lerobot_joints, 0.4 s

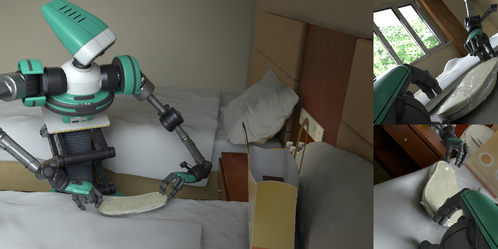R joints 118 47 -142 109 -152 -11 -142, 461 -79 21, 6 24 -97, 20 95 25, 35, tips 18 22 124, 15 72 126, 3 73 125, -10 40 66, -22 39 60. L joints 36 43 -26 67 142 -72 -111, 539 212 40, 21 -73 -64, -17 62 -77, 40, tips 15 -19 124, 24 -74 125, 7 -74 125, -10 -40 66, -21 -39 60. Torso joints 67. Camera 1709 -420 819, -81 49 -34, 50 86 5
{"right_j1.pos": 117.8, "right_j2.pos": 46.7, "right_j3.pos": -142.1, "right_j4.pos": 109.2, "right_j5.pos": -151.5, "right_j6.pos": -10.6, "right_j7.pos": -141.8, "right_grip.pos": 37, "right_thumb_x.pos": 18.2, "right_thumb_y.pos": 22.2, "right_thumb_z.pos": 124.2, "right_index_x.pos": 15.2, "right_index_y.pos": 72.4, "right_index_z.pos": 125.7, "right_middle_x.pos": 3.5, "right_middle_y.pos": 72.5, "right_middle_z.pos": 124.5, "right_ring_x.pos": -9.9, "right_ring_y.pos": 40.0, "right_ring_z.pos": 66.0, "right_little_x.pos": -21.7, "right_little_y.pos": 39.2, "right_little_z.pos": 60.1, "left_j1.pos": 35.5, "left_j2.pos": 43.0, "left_j3.pos": -25.6, "left_j4.pos": 67.4, "left_j5.pos": 141.6, "left_j6.pos": -72.3, "left_j7.pos": -111.3, "left_grip.pos": 42, "left_thumb_x.pos": 14.8, "left_thumb_y.pos": -19.4, "left_thumb_z.pos": 124.4, "left_index_x.pos": 23.6, "left_index_y.pos": -74.1, "left_index_z.pos": 125.1, "left_middle_x.pos": 6.7, "left_middle_y.pos": -74.4, "left_middle_z.pos": 125.1, "left_ring_x.pos": -9.7, "left_ring_y.pos": -40.4, "left_ring_z.pos": 66.0, "left_little_x.pos": -21.0, "left_little_y.pos": -38.9, "left_little_z.pos": 59.5, "t1.pos": 67.4}

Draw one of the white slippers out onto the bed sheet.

{"right_j1.pos": 115.3, "right_j2.pos": 46.5, "right_j3.pos": -140.0, "right_j4.pos": 108.0, "right_j5.pos": -151.5, "right_j6.pos": -10.7, "right_j7.pos": -142.8, "right_grip.pos": 38, "right_thumb_x.pos": 14.9, "right_thumb_y.pos": 22.1, "right_thumb_z.pos": 124.3, "right_index_x.pos": 14.5, "right_index_y.pos": 72.0, "right_index_z.pos": 125.4, "right_middle_x.pos": 3.6, "right_middle_y.pos": 74.4, "right_middle_z.pos": 125.5, "right_ring_x.pos": -9.9, "right_ring_y.pos": 39.9, "right_ring_z.pos": 65.9, "right_little_x.pos": -21.4, "right_little_y.pos": 39.3, "right_little_z.pos": 59.5, "left_j1.pos": 35.4, "left_j2.pos": 43.2, "left_j3.pos": -25.4, "left_j4.pos": 68.2, "left_j5.pos": 141.6, "left_j6.pos": -71.9, "left_j7.pos": -110.8, "left_grip.pos": 42, "left_thumb_x.pos": 14.9, "left_thumb_y.pos": -19.3, "left_thumb_z.pos": 124.4, "left_index_x.pos": 23.6, "left_index_y.pos": -74.1, "left_index_z.pos": 125.1, "left_middle_x.pos": 6.6, "left_middle_y.pos": -74.7, "left_middle_z.pos": 125.0, "left_ring_x.pos": -9.8, "left_ring_y.pos": -40.5, "left_ring_z.pos": 66.3, "left_little_x.pos": -20.7, "left_little_y.pos": -38.8, "left_little_z.pos": 59.5, "t1.pos": 67.1}
